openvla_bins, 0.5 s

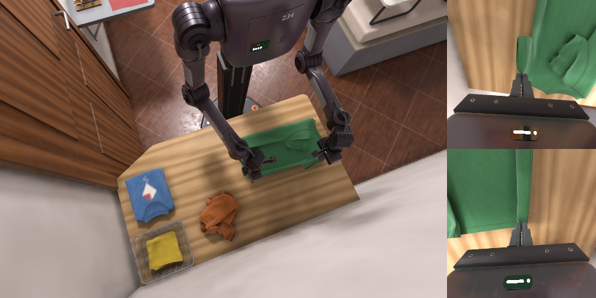R 129 123 1119, 3 39 92, 33 86 -38, 2. L 448 42 1087, 3 38 92, -33 -87 37, 2. Base. Camera 1159, 1 -26 -96

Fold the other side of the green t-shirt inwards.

122 112 129 118 132 127 5 114 87 134 116 131 127 5 128 128 128
